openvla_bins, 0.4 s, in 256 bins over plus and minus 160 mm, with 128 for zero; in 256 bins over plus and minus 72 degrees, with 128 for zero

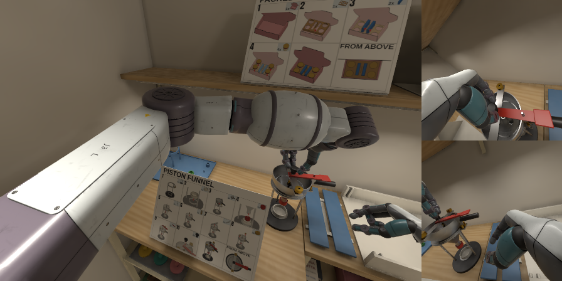R 492 271 554, -68 37 63, 46 -46 76, 10, tips 21 37 153, 23 80 154, 8 54 93. L 320 97 620, -1 85 53, 39 49 -78, 21, tips 22 -37 153, 30 -78 155, 6 -78 155. Base. Camera 696, 0 -85 -52

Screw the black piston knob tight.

128 128 128 128 128 128 22 128 128 128 128 128 128 128 128 128 128 131 130 128 146 139 8 129 113 123 127 135 125 128 130 126 128 128 128
